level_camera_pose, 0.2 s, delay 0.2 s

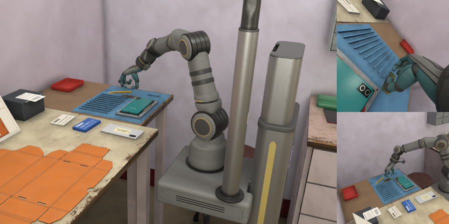R -150 535 1504, -3 100 -2, -96 -2 28, 11, tips 14 23 90, 15 55 92, 5 37 63. Base. Camera 581, 1 39 92, 100 -3 0
R463634626497600498404498528011t500500500i500500500m500500500 B500500500

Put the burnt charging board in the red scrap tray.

R460636632496600498404497527005t500501500i500497500m500499500
